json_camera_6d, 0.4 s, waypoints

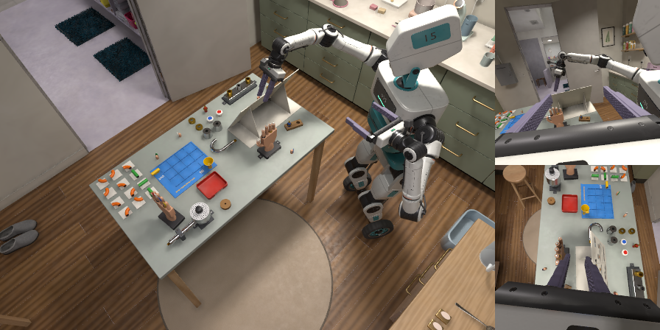R 74 -330 1655, -27 71 65, -56 -66 49, 37. L 456 -205 1369, -53 -61 59, 84 -47 26, 128. Base. Camera 1526, -7 -55 -83
{"right": {"position": [0.074, -0.330, 1.655], "rotation": [-0.779, 0.229, -0.584, -0.564, -0.663, 0.492], "gripper": 0.037}, "left": {"position": [0.456, -0.205, 1.369], "rotation": [-0.115, -0.633, -0.766, 0.841, -0.472, 0.264], "gripper": 0.128}, "base": [0.000, 0.000, 0.000]}

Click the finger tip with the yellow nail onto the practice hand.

{"right": {"position": [0.082, -0.479, 1.725], "rotation": [-0.872, 0.092, -0.480, -0.376, -0.754, 0.539], "gripper": 0.040}, "left": {"position": [0.456, -0.205, 1.369], "rotation": [-0.115, -0.633, -0.765, 0.840, -0.473, 0.265], "gripper": 0.128}, "base": [0.000, 0.000, 0.000]}
